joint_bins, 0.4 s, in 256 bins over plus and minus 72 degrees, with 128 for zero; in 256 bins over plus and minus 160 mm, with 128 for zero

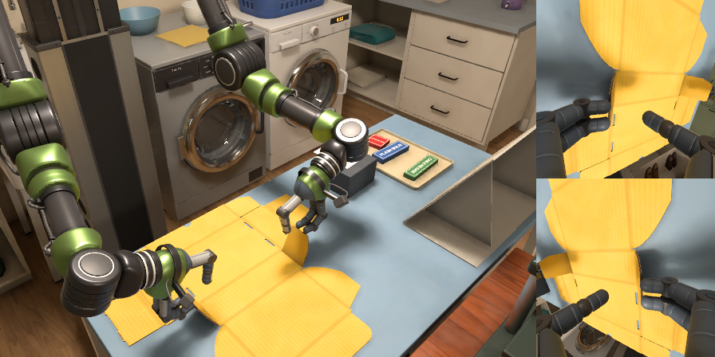R joints 8 27 55 67 -95 79, 607 -126 70, -1 48 -88, 2 -88 -48, 37, tips 0 -29 129, 12 25 128, -12 25 128. L joints 7 24 60 67 -93 81, 603 121 71, 1 -47 -88, 2 -88 47, 37, tips 0 29 129, 12 -25 128, -12 -25 128. Torso joints 698. Base. Camera 1108 -375 737, -62 52 -59, 65 76 -1

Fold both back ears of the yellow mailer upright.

122 127 127 132 134 128 71 128 129 128 128 128 129 128 128 129 122 128 125 132 134 127 71 128 128 128 128 128 129 128 129 129 128 128 128 128
